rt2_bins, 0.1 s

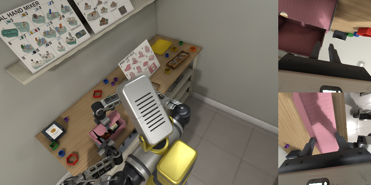R 460 33 179, 14 0 -99, -99 0 -14, 64. L 427 121 117, 95 -4 -32, 2 100 -5, 27. Base. Camera -178 262 1133, 50 -45 -74, -75 -66 -10

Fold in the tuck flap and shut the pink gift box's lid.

0 128 128 128 128 128 128 106 128 134 128 123 138 118 178 128 128 128
